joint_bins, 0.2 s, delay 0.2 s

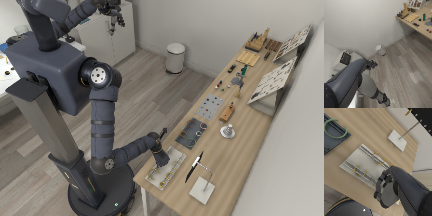R joints -50 17 23 109 12 -66 91, 119 -449 827, 6 33 -94, -15 -93 -34, 0, tips 17 40 106, 20 52 108, 6 44 67, -10 41 60, -21 40 54. L joints 78 18 -54 104 46 -112 62, 546 42 1322, 0 0 -100, -100 0 0, 96, tips 15 12 123, 21 -106 124, 4 -106 125, -13 -107 122, -28 -104 102. Torso joints 899. Base. Camera -421 -689 1945, 61 27 -74, 43 -90 3

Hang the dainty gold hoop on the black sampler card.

130 124 126 128 111 128 133 0 127 128 129 128 129 128 128 128 128 128 128 128 128 128 128 128 128 128 128 128 128 128 255 128 128 128 128 128 128 128 128 128 128 128 128 128 128 128 128 128 128 128
